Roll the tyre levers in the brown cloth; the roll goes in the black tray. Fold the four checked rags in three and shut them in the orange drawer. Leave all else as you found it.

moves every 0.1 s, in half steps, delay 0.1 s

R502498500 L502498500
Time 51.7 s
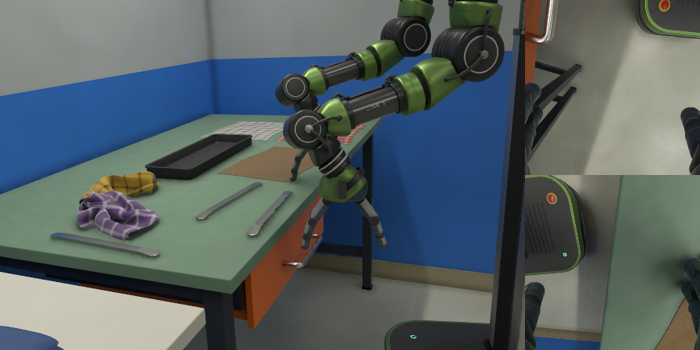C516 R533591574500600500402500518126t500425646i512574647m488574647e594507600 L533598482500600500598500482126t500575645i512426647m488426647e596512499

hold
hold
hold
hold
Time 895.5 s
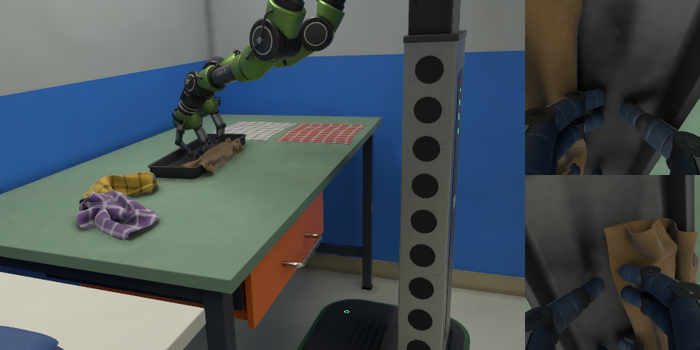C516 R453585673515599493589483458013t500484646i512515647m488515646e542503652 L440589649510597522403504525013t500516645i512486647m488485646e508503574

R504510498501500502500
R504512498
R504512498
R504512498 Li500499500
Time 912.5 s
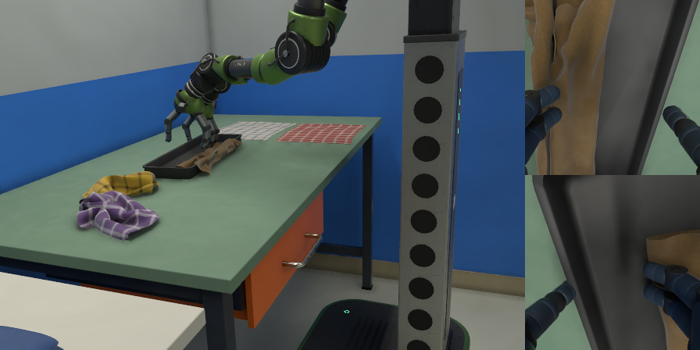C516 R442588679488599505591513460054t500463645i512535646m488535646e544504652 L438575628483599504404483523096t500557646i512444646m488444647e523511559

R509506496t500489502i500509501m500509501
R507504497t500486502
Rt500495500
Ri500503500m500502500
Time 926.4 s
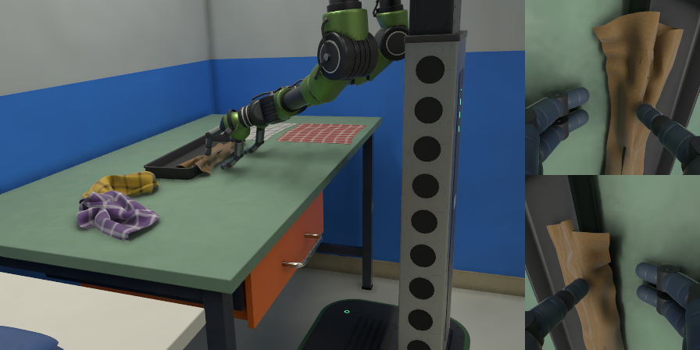C516 R477587659447582522576557468044t500469645i512530647m488530647e597512644 L462586614447582519422443527044t500531645i512470647m488470647e544512532

R494500501 L493496503
R492502502 L492496502
R492502502 L492496502
R495502503 L493496503
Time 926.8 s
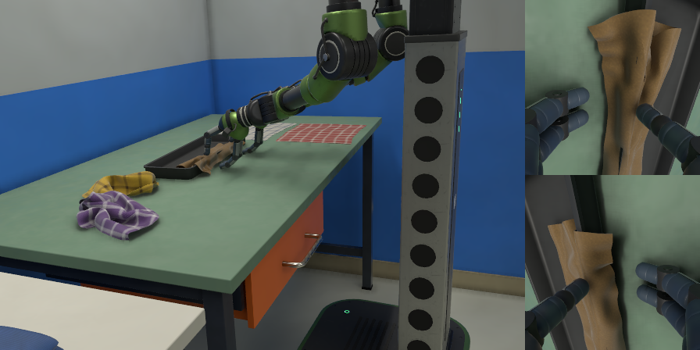C516 R476587660447582522576557468044t500469645i512530647m488530647e596512644 L461586615447582519422443527044t500531645i512470647m488470647e544512532

hold
hold
R500500500 L500498500
hold
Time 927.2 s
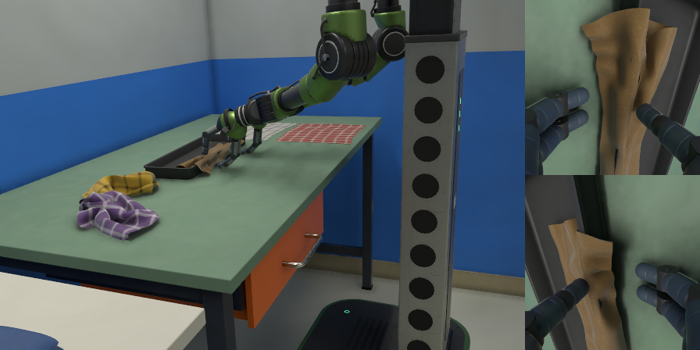C516 R475588660447582522576557468044t500469645i512530647m488530646e595513644 L459585615447582519422443527044t500531645i512470647m488470647e544512533

Ri500500499
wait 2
Ri500501500 L504500498
L507500497
L513500494
L514500493
L514500493
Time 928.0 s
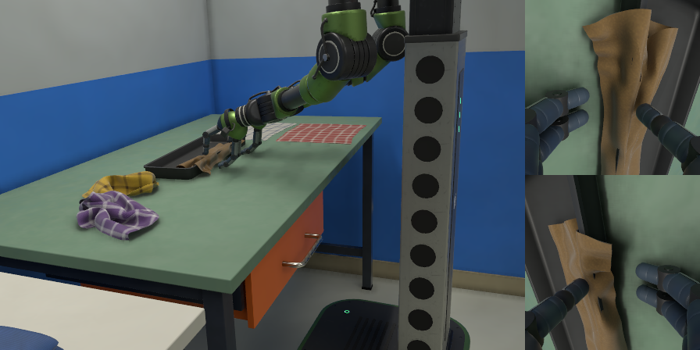C516 R475588660447582522576557468044t500469645i512530646m488530646e595513644 L460585615447582519422443527044t500531645i512470647m488470647e544512533

L511500495
Rm500500501
hold
hold
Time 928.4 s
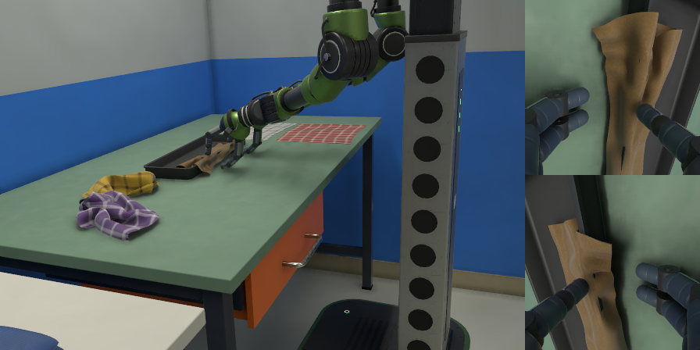C516 R475588660447582522576557468044t500469645i512530646m488530646e595513644 L462586614447582519422443527044t500531645i512470647m488470647e544512531

Rm500501500
L502500499
L502502499
hold
L502504499
Rm500502500
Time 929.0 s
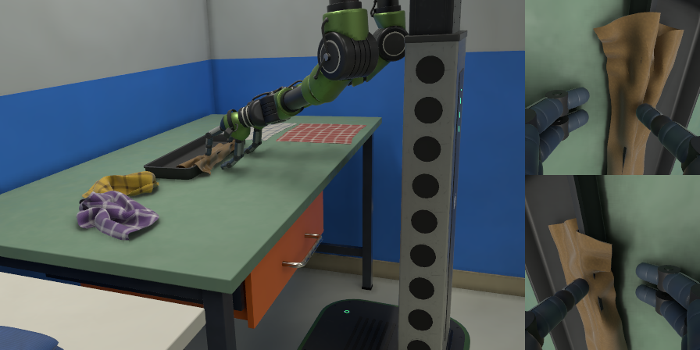C516 R475588660447582522576557468043t500469645i512530646m488529647e595513644 L462586614447582519422443527044t500531645i512470647m488470647e544512531

L502504499
L502504499
L502504499
hold
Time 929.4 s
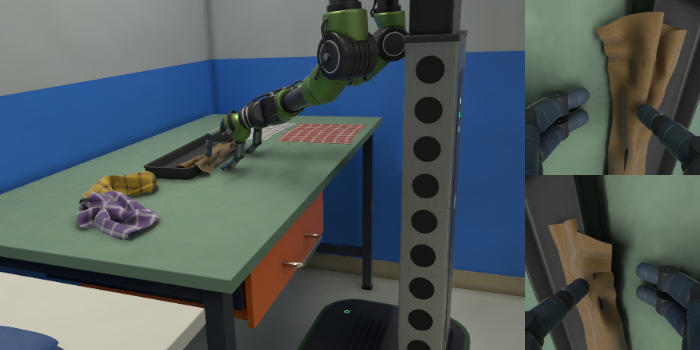C516 R475588660447582522576557468044t500469645i512530646m488530647e595513644 L462587614447582519422443527044t500531645i512470647m488470647e544512532

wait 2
Rm500502500 L500498500
L496500502
L493500503
L491500504
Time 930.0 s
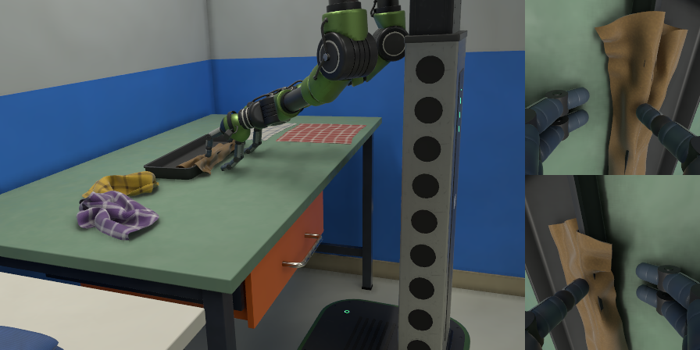C516 R475588660447582522576557468044t500469645i512530646m488530646e595513644 L462587614447582519422443527044t500531645i512470647m488470647e544512532

L489500505
L489500505
Rm500502501 L491500504
L493500503
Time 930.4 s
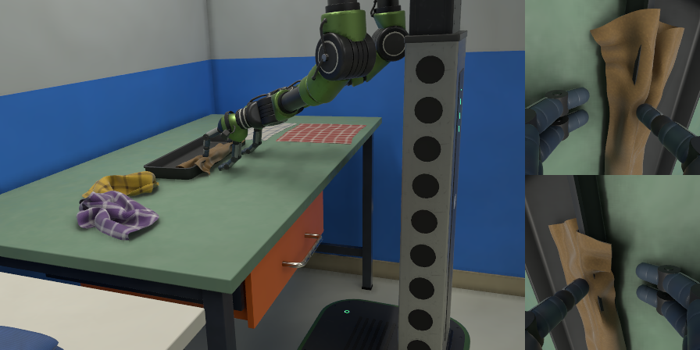C516 R475588660447582522576557468044t500469645i512530646m488530646e595513644 L460587615447582519422443527044t500531645i512470647m488470647e543513534

L496500502
hold
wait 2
R500500500 L498500501i500500499
R496498502499500498500 L496498502499500498500
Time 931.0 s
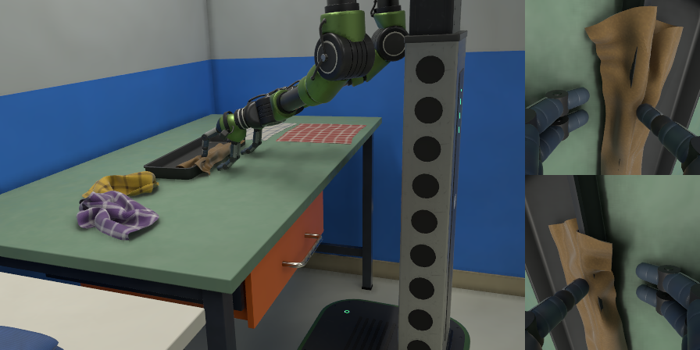C516 R475588660447582522576557468044t500469645i512530646m488530647e595513644 L459587615447582519422443527044t500531645i512470647m488470647e543513535

R493498503 L492498502
R489498505498500496500m500502500 L488498503499500498500
R488498503 L487498506i500500501
R488498503500500500500 L487498506
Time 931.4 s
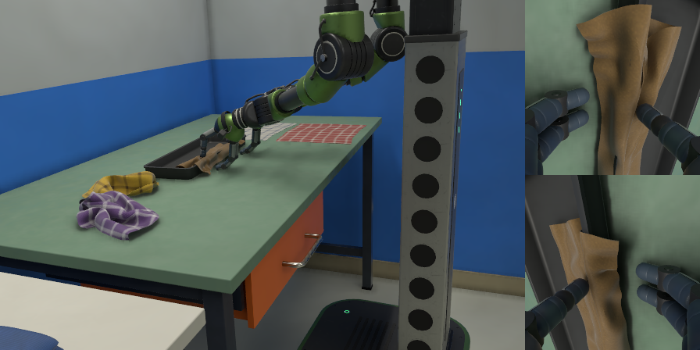C516 R474588661449583521577556468044t500469645i512530646m488531647e594513643 L457587616447583518422444527044t500531645i512470646m488470647e542513535

R489498505502500504500 L489498505502500504500
R489496505502500508500 L491498504502500508500
R489496505503500512500 L491498504503500512500
R488496503506500513500m500499500 L491496504503500512500
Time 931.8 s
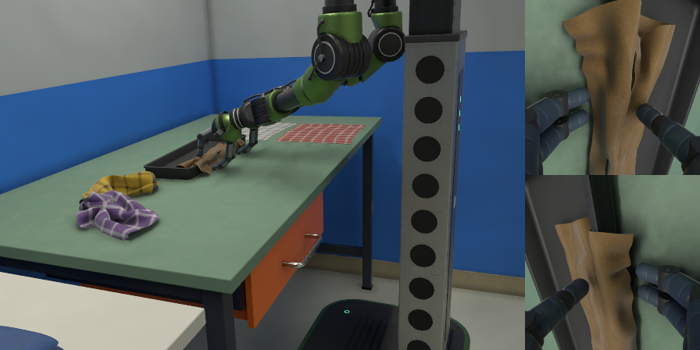C516 R471587662446581522575558468045t500469645i512530646m488531647e592513643 L455587617445581519423442527044t500531645i512470647m488470647e541513537

R488498503506500513500 L491496504505500511500
R488496503505500511500 L491496504505500511500
R490498502502500510500m500499500 L493498503505500511500
R492496502504500509500 L495498503502500510500
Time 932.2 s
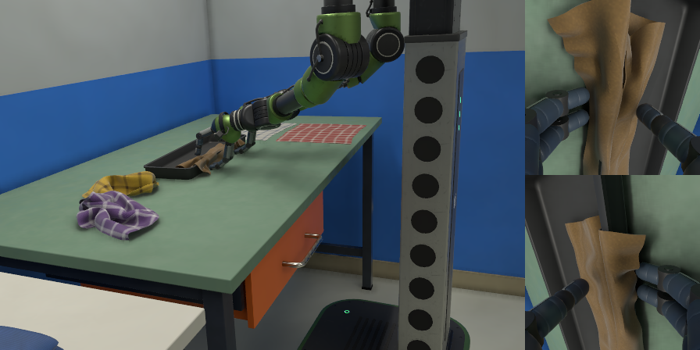C516 R469587662442578524571563470044t500469645i512530646m488531647e590513643 L453587618441578521427437525044t500531645i512470647m488470647e541513538

hold
hold
hold
L500498500i500500499
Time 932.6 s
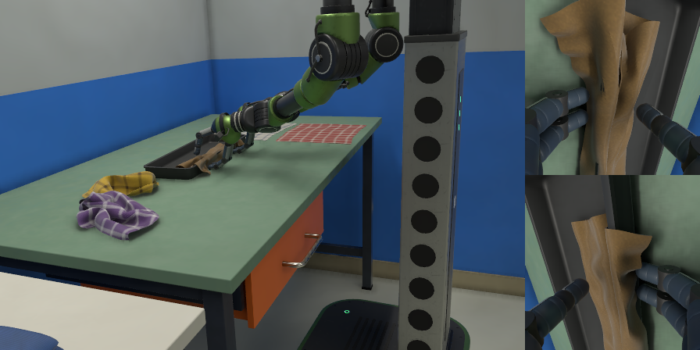C516 R469587662439575525569566471044t500469645i512530646m488530647e589513643 L453587618438576521429435525044t500531645i512470647m488470647e540513539

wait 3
L505498497
L509496496499500498500i500501500m500501500
L516496492499500494500
L520494491498500492500
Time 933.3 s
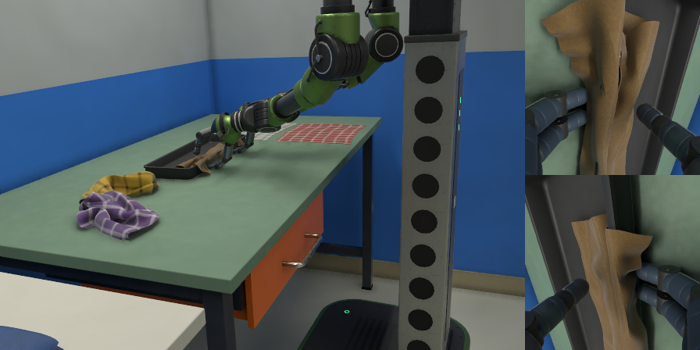C516 R468587662439575525569566471044t500469645i512530646m488530647e589513643 L453586618438576521429435525045t500531645i512470646m488470647e540513538

L524494489498500490500
L524494489496500491500
L524496489496500491500
L524494489498500490500
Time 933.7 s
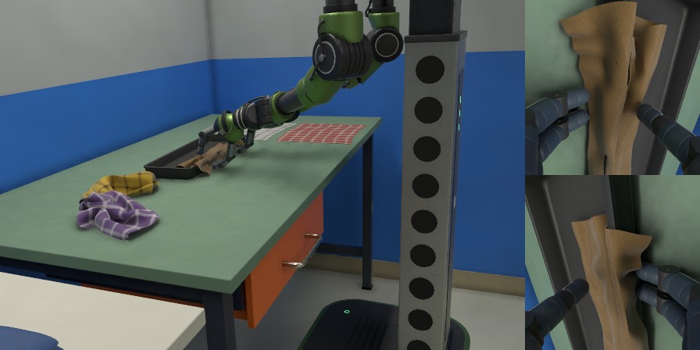C516 R469587662439575525569566471044t500469645i512530646m488530647e589513643 L456586616442579520425439526044t500531645i512470646m488470647e542513536

L524496489497500488500
L524496489496500486500
L524498489495500485500
L522500490495500485500
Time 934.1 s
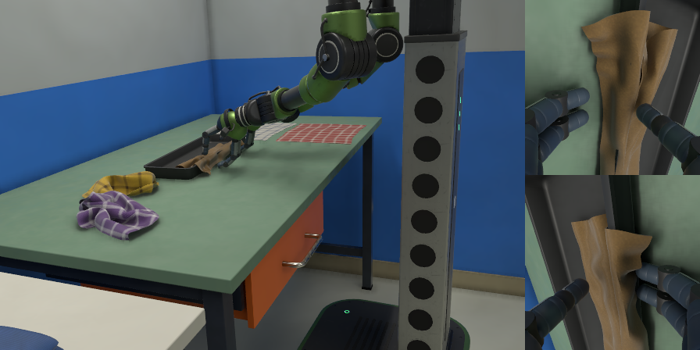C516 R468587662439575525569566471044t500469645i512530646m488530647e589513643 L460585615447583518422444527044t500531645i512470646m488470647e544512533

L516502492495500489500
L511506495496500491500
L505506497
hold
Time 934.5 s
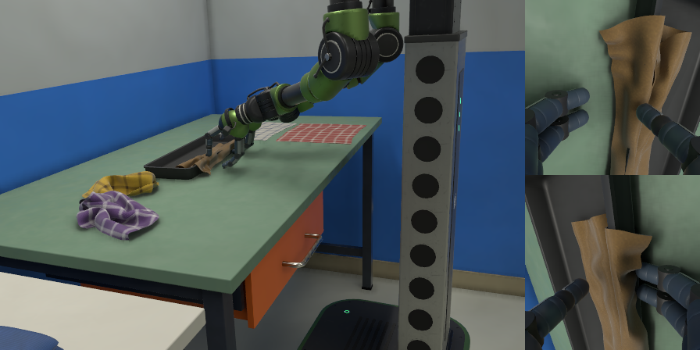C516 R468587662439575525569566471044t500469645i512530646m488530647e589513643 L463586613453587516418451529044t500531645i512470646m488470647e545512532

hold
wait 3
L502500499
L502502499
L502504499
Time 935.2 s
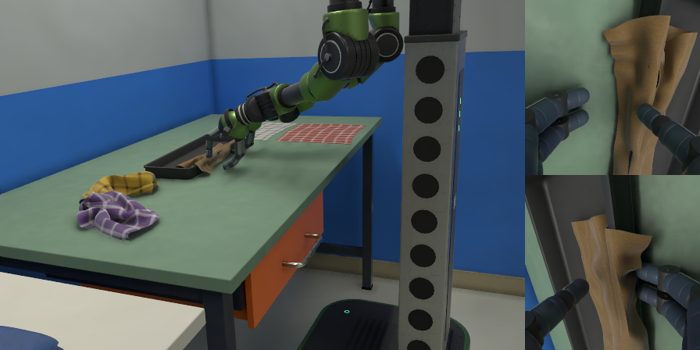C516 R468587662439575525569566471044t500469645i512530646m488530647e589513643 L463587613454588515417452529044t500531645i512470646m488470647e544512532

L502506499
L502498499t500499500
hold
hold
